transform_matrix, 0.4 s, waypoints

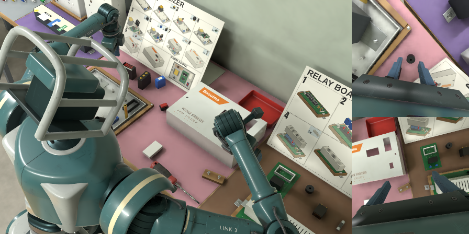R 446 -219 173, 42 0 -91, 1 -100 0, 110. L 550 460 49, 1 0 -100, 86 50 0, 42. Base. Camera -254 -601 1214, 48 44 -76, 67 -74 0
right matrix: 0.907 0.013 0.421 0.446 0.013 -1.000 0.002 -0.219 0.421 0.004 -0.907 0.173; gripper: 0.110
left matrix: -0.503 0.864 0.007 0.550 0.864 0.503 -0.005 0.460 -0.008 0.004 -1.000 0.049; gripper: 0.042
base: 0.000 0.000 0.000

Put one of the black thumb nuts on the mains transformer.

right matrix: 0.907 0.015 0.421 0.446 0.015 -1.000 0.004 -0.219 0.421 0.003 -0.907 0.173
left matrix: -0.503 0.864 0.008 0.551 0.864 0.503 -0.005 0.460 -0.008 0.005 -1.000 0.024
